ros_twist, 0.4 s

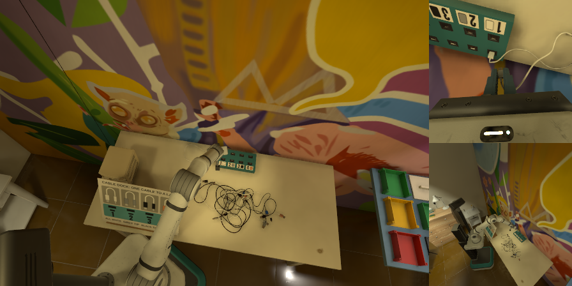R 775 180 866, 47 19 -86, -67 72 -21, 10. Base. Camera 173 -166 2194, 41 26 -87, 62 -78 6

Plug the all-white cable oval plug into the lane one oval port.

twist: {linear: {x: 0.002, y: -0.079, z: -0.074}, angular: {x: 0.42, y: 0.10, z: -0.43}}
gripper: {position: 0.000}
cmd_vel: {linear: {x: 0.000, y: 0.000}, angular: {z: 0.000}}
